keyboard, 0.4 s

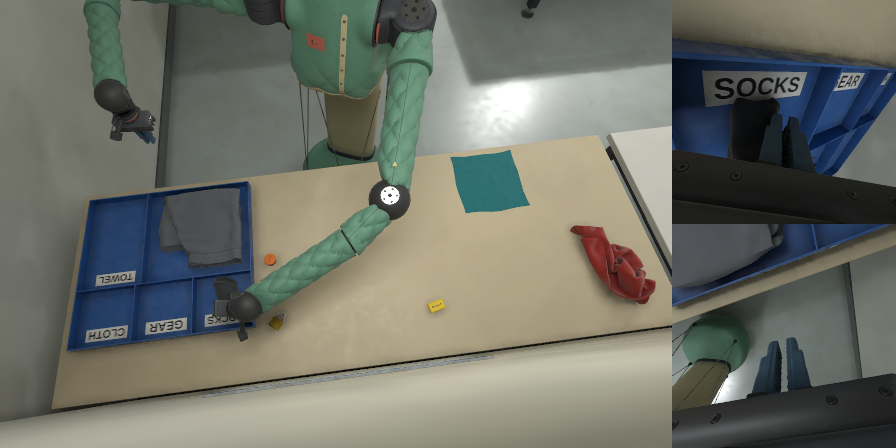R -662 995 721, 0 100 0, -100 0 -3, 8. L -401 1170 172, -62 79 6, -79 -61 -10, 6. Base. Camera 1237, -2 93 37, 100 2 0

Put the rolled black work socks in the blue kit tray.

L> d17 f19 w2 j2 x1
